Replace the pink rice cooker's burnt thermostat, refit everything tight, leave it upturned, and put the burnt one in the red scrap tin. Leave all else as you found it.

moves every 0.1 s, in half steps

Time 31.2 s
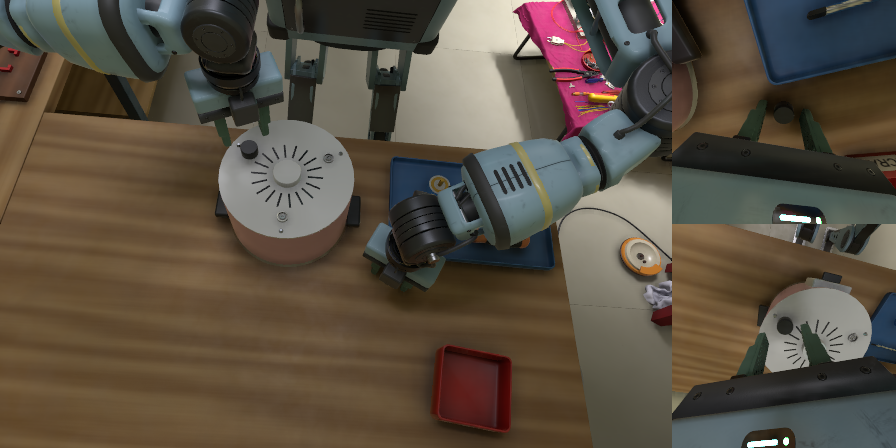C566 R476637347499600502593500538046e401593359 L537681307500600500586500449046e602594334

hold
L498496500
L500486500
L500470498500502500460
L498448498496510506460
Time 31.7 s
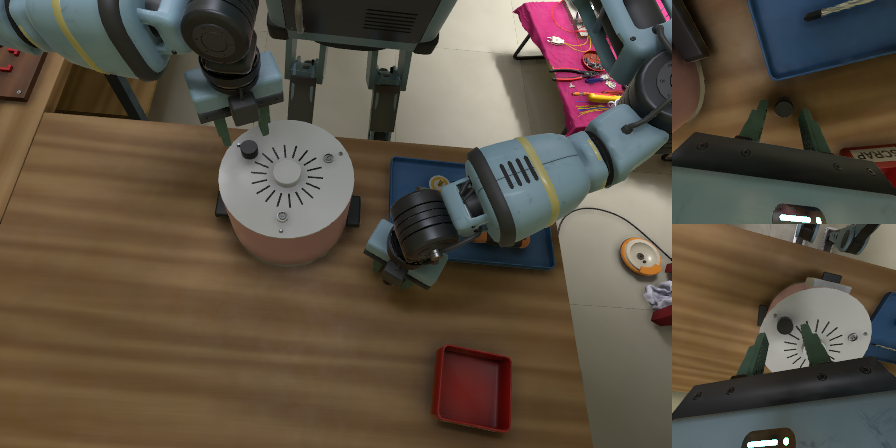C566 R476637347499600502593500538046e401593359 L537676307499600500585501448037e602592334

L496428498495520516460e541460510
L496418498491530525471e555460517
L494416498488538529500e561470522
L490416499488540531500e562480526
L488420501488540533500e556488527
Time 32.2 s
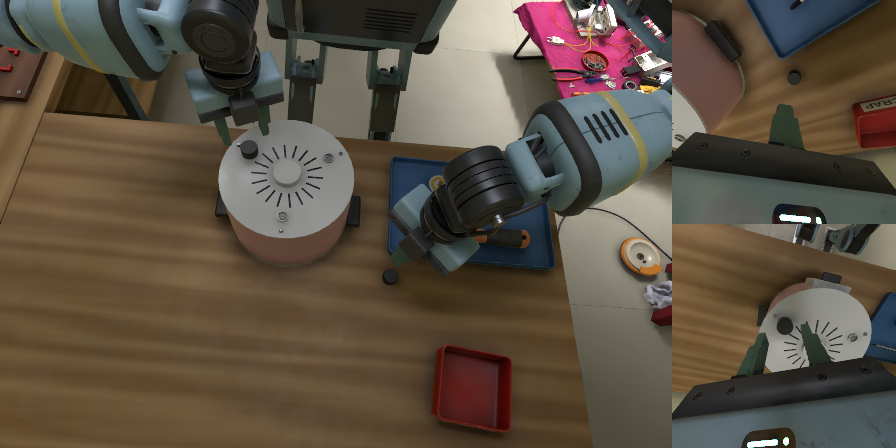C566 R476637347499600502593500538046e401593360 L535653306473596494562513423000e617583339

L479426509488542533500
L469438520488542533500
L454452531488542533500
L440464540488542531500
L429476550488542531500
